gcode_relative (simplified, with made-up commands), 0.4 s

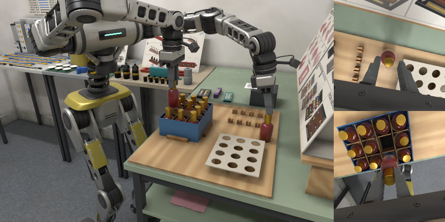R 350 74 189, 0 0 -100, 38 -93 0, 21. L 641 224 131, 22 9 -97, 38 -93 0, 35. Base. Camera 960 -537 478, -66 62 -42, 69 72 -3

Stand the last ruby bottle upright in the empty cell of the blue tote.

T1 G91 G1 X0.5 Y-0.2 Z-10.7 A0.0 B0.0 C0.0 S0.0
T2 G91 G1 X0.2 Y-0.1 Z-11.1 A0.0 B-0.2 C0.0 S34.7
